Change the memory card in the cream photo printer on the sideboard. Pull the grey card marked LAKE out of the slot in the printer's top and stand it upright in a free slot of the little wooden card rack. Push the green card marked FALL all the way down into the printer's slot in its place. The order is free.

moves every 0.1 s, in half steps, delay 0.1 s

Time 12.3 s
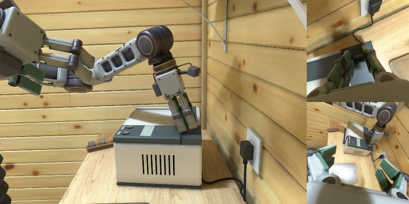C514 R460518369542560568590479463112e411545255 L521559420534594495486500401029e429534487

L497496499
hold
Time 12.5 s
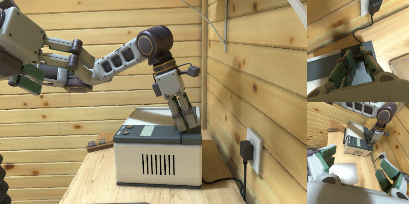C514 R460518369542560568590479463112e411545255 L521559420534594495486500401023e429535487

hold
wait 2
L498482501
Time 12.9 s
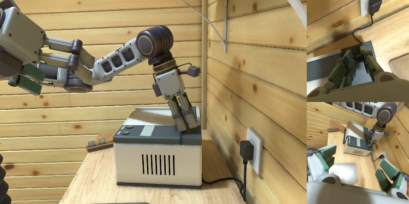C514 R460518369542560568590479463112e411545255 L521559420533594495486500401023e429534487

L496466501
L492446507499500498500
